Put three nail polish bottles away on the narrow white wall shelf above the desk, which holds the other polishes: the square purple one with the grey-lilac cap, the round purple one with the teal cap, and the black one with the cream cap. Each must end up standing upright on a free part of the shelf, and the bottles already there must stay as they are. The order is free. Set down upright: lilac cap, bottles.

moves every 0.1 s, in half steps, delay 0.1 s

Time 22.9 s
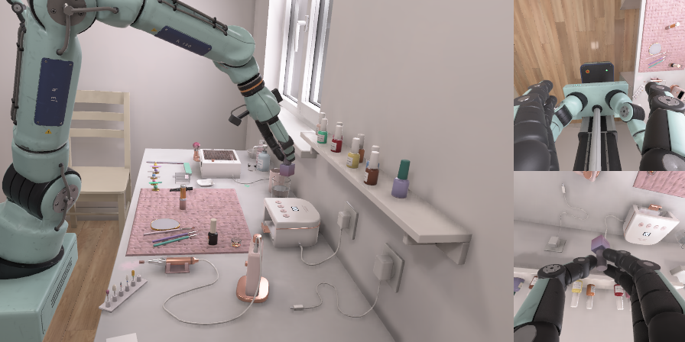C518 R524566495552584515473500596008t500485676i515514678m485518678e418490433 L333508525500600500598500518152t500592677i515409678m485409678e288487465

R553452415500506498500
R556454416
R558458416500504500500
R558462416500506500500
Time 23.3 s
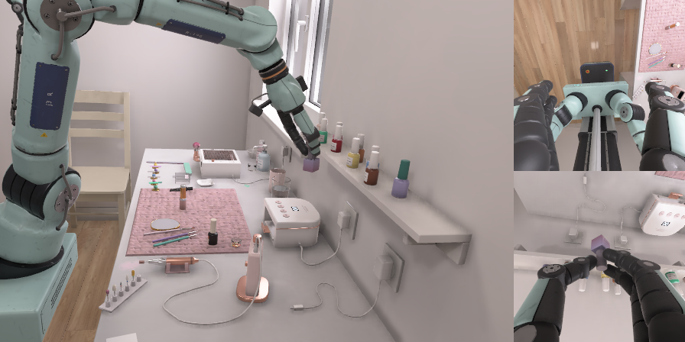C518 R536556477552584514475500597008t500485676i515514678m485518678e419492428 L333508525500600500598500518152t500592677i515409678m485409678e288487465

R559466412
R559472412498504498500
R559480410500506498500
R561486409500506498500
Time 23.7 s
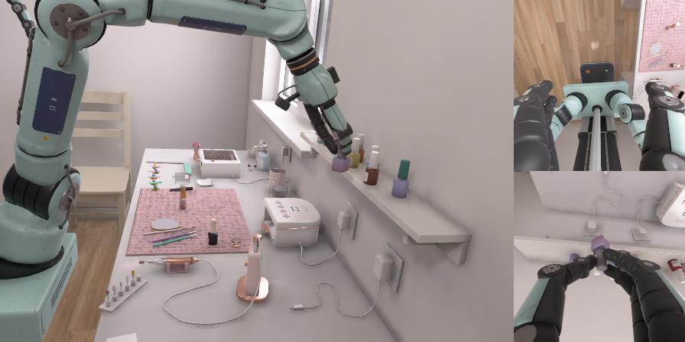C518 R548550458553584512478500598008t500485676i515514678m485518678e425495426 L333508525500600500598500518152t500592677i515409678m485409678e288487465

R561492409
R562496409500504498500
R562502407
R562508409
